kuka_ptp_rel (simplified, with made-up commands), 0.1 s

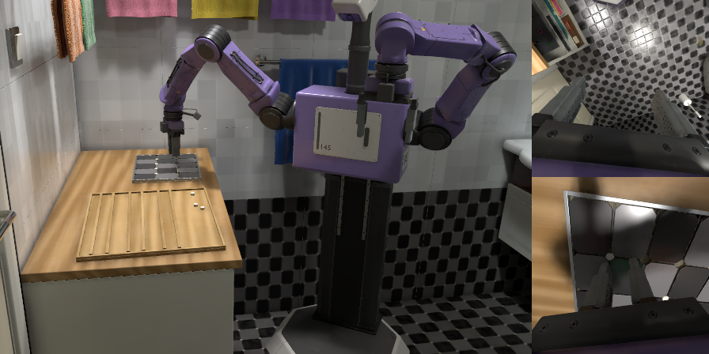R joints 154 32 -95 109 55 -57 -70, 39 -660 46, 0 0 -100, 62 78 0, 26. L joints 152 28 49 84 0 -116 77, 485 172 318, 0 0 -100, 0 100 0, 94. Torso joints 653. Base. Camera 1621 366 597, -87 -36 -33, -39 92 3

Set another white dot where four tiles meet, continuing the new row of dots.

R: PTP_REL {A1 -1.21, A2 -3.05, A3 2.60, A4 2.28, A5 0.31, A6 0.40, A7 1.25}
L: PTP_REL {A1 0.07, A2 0.00, A3 0.00, A4 -0.03, A5 0.08, A6 -0.08, A7 0.03}
